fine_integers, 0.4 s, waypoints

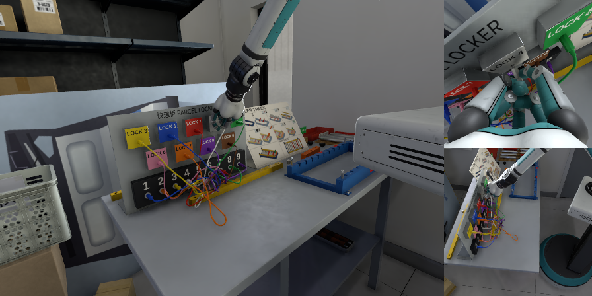R 687 299 237, 66 15 -73, -64 -39 -66, 26, tips 0 17 121, 11 1 145, -15 -21 74, 13 -14 97, -13 0 146. Base. Camera -130 504 386, 94 -23 -27, -26 -96 -7
68696,29897,23750,-21544,13236,-7090,2574,0,1710,12132,1083,63,14492,-1510,-2131,7446,1293,-1444,9702,-1263,28,14580,0,0,0

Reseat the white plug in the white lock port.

68982,30267,23835,-21541,13229,-7097,3195,0,2799,10355,-380,46,13659,-1329,-1903,8908,1269,-1666,9281,255,59,13739,9,-9,-1
